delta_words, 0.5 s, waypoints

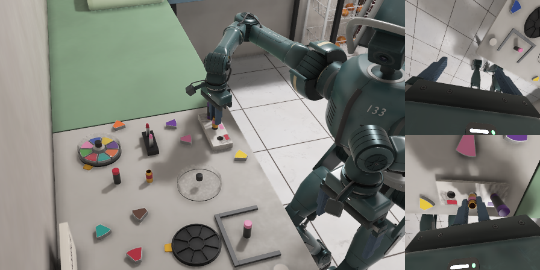R 44 876 1131, 1 100 1, -54 0 84, 19. L 274 679 528, 0 100 0, -53 0 85, 110. Base. Camera 938, 0 64 77, 100 0 0

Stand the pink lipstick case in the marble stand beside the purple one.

R left 1 down 12 away 1 close 10 B500500500
